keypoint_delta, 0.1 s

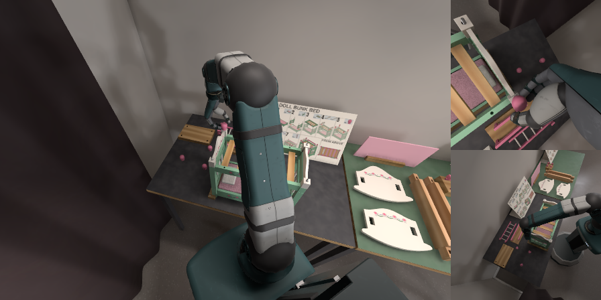R -9 553 615, 60 80 0, -80 60 1, 34, tips 15 22 125, 21 71 126, 4 71 126. Base. Camera 895, 0 77 64, 100 0 0

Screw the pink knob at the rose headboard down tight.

R510501463472502591490496552t500500500i500500500m500500500 B500500500
